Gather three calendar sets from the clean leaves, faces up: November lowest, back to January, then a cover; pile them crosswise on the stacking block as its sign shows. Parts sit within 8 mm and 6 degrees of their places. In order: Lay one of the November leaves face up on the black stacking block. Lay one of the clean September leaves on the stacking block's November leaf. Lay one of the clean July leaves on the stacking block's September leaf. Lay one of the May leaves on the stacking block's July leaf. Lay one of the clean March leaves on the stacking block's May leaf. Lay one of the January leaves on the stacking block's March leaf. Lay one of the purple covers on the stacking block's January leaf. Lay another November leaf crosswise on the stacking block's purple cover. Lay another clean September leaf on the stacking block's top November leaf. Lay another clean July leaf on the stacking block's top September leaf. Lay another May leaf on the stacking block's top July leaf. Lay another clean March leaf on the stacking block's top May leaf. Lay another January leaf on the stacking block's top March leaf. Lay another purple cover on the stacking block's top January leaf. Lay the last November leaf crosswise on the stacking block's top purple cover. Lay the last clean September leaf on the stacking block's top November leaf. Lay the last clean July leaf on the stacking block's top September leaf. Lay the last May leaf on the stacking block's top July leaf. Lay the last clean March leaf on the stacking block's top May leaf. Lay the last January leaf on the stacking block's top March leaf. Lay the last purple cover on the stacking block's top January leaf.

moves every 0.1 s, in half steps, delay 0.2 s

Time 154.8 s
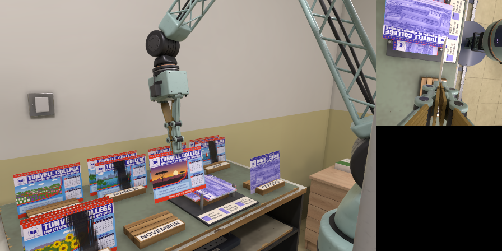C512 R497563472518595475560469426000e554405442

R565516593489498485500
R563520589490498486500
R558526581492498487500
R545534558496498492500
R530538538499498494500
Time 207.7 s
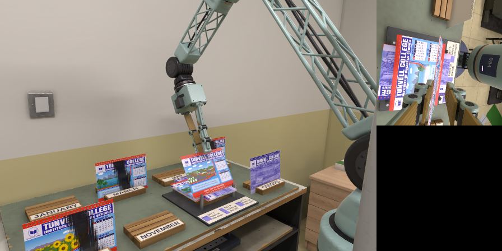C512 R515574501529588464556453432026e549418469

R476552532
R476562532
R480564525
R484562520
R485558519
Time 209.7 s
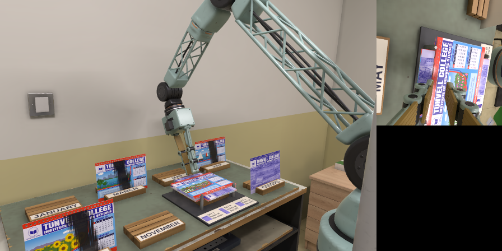C512 R506596514529588464556453432026e536436485

R576450506510500507500
R572466508510500507500
R559480509507500505500
R549486507505500503500
R554486506506500502500
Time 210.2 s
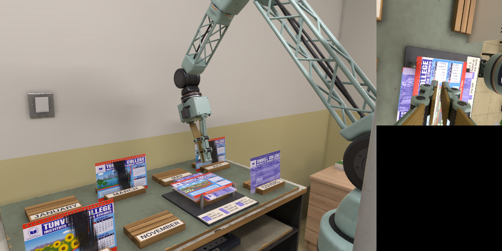C512 R524586517523593471559463428008e553422478

R570480507509498504500
R590476511512498508500
R603474513513500509500
R610474513513500509500
R610474513516500509500
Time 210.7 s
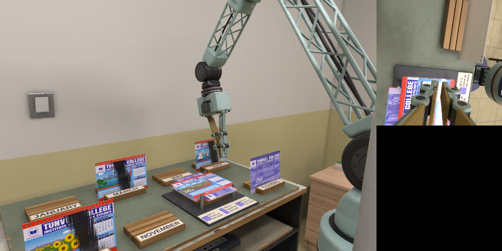C512 R543581519517596478561473426008e570411471

R611478511516500509500
R610480513514500507500
R600486513511500505500
R585490510509500501500
R559496506
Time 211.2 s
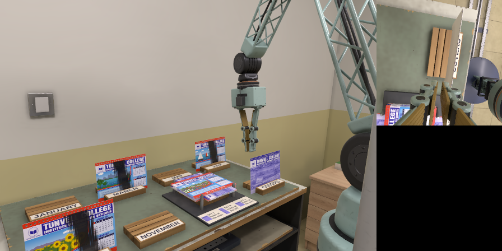C512 R573575523505599490563489423008e592401461

R537498503
R515502503501500496500
hold
hold
hold
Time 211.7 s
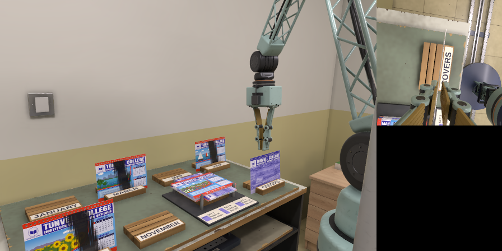C512 R580575524505600492563491423008e597399459

R505506503
R510516510
R514526512
R516530511
R514526507
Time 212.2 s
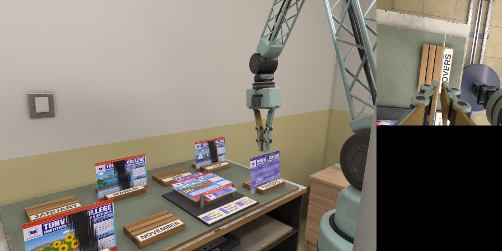C512 R582578525506599492563490423008e597401462

R509522504
R503514502
hold
R501500498
hold
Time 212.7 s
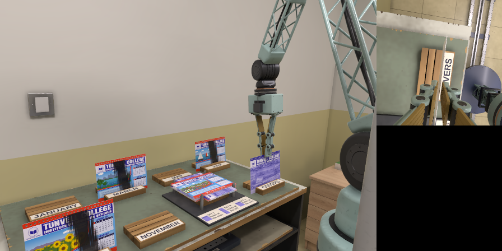C512 R584583527506599492563490423008e597403467

R500500500500498500492
hold
R500500500500500500500
hold
hold
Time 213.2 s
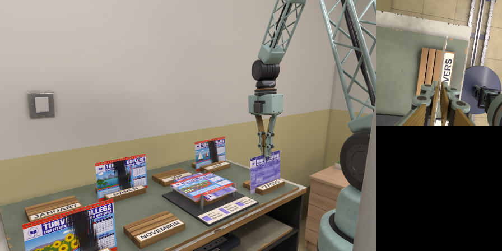C512 R584583526506599492563490423000e597403467

hold
R500492500
R499476502
R493452503
R488430504
R469424496495500497500
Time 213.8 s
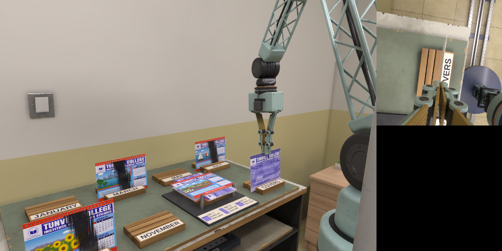C512 R583578527506600492563490423000e598401463

R440434485490500493500
R412456476488500489500
R399472467484500489500
R395486462482500490500
R394498461481500492500
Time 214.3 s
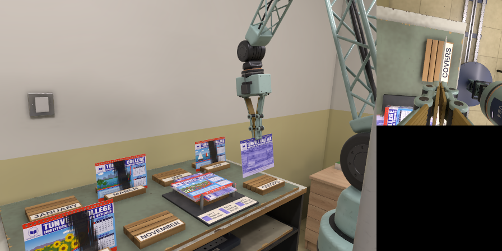C512 R564562521515598485562479424000e590399455

R395504459483502493500
R394506461483502493500
R395508459483502493500
R392514460483502493500
R397518459483502493500
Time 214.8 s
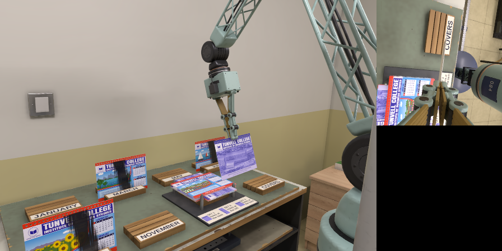C512 R537563510525593473559463428000e571406461

R402522459485500494500
R419528466486500495500
R445536474
R470538484
R488530492
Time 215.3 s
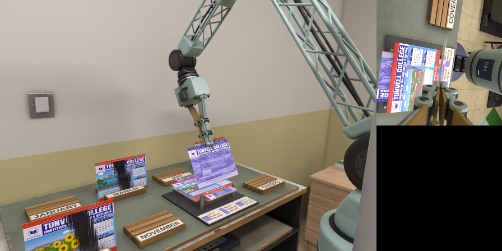C512 R517568502531588465556453432000e552416467

R498520499501502503500
R502510501
hold
hold
R500500500500500500520
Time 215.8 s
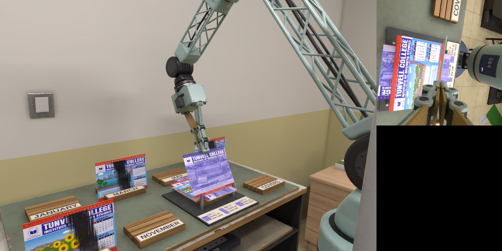C512 R516573501529589464556454432000e550417468

hold
hold
hold
R499502502
R493510507
R486522517
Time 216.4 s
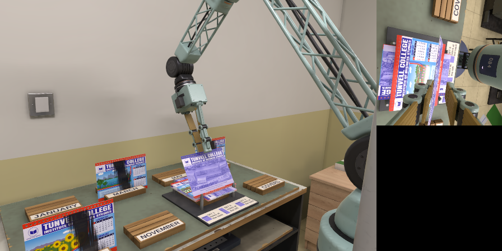C512 R516573501529589464556453432026e550417468

R479538527
R476552532
R476564532
R479566527
R484562520
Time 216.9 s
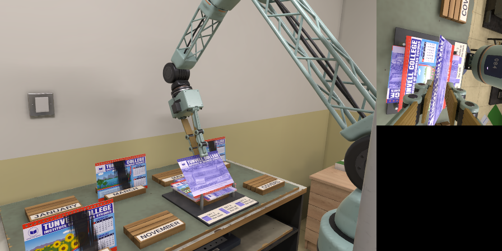C512 R511582506530588463556453432026e543426477

R486556517
R488546514
R490534510
R493524507
R493516510502500501500
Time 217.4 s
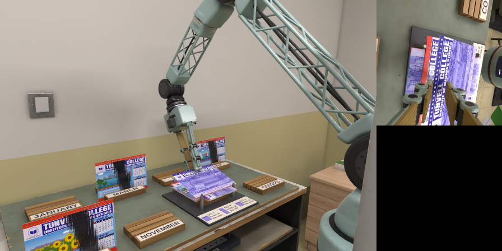C512 R507597511530588463556452432026e536436484

R492510512
R492502512
R493498507
hold
hold
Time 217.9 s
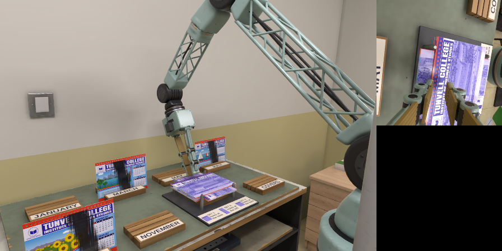C512 R505599514530588463556453432026e535438486

hold
R499486502502500501500
R498470503503500502534
R495442507508500506500
R493422510512500511500
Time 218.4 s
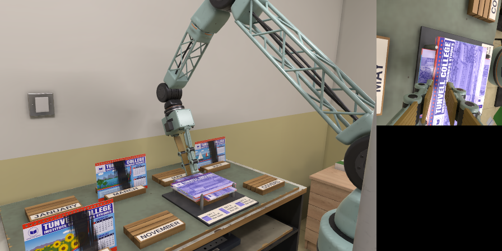C512 R505598514529589464556454431026e536436484

R489406512517500514500
R491404513519500515500
R492416509516500511500
R494432508512500508500
R494456508505500503500
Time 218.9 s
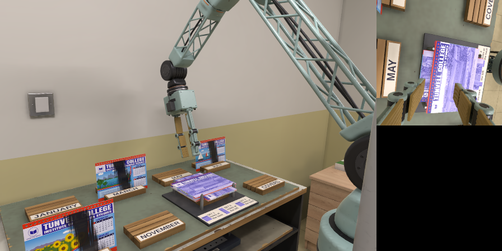C512 R503574517518596478561471426060e550418469

R497472505
hold
R500496500
R502500501500500500500
hold
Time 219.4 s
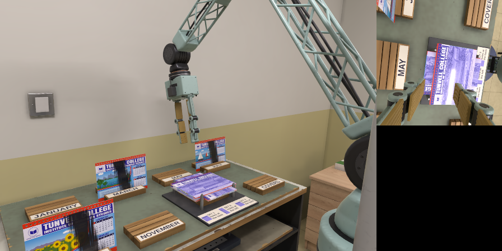C512 R502567518516597480561474425060e553415466

hold
hold
hold
hold
hold
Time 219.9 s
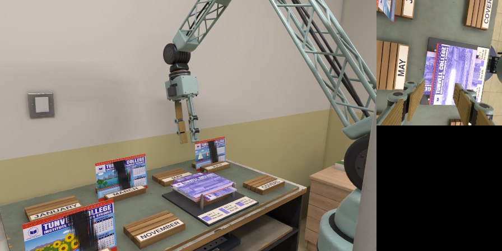C512 R502567518516597480561474425060e553415466

hold
hold
hold
hold
hold
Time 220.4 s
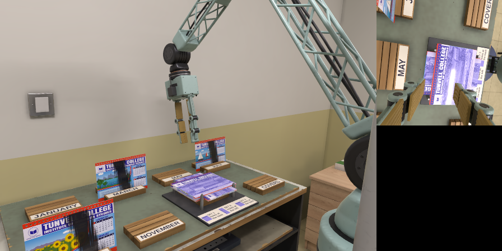C512 R502567518516597480561474425060e553415466

done
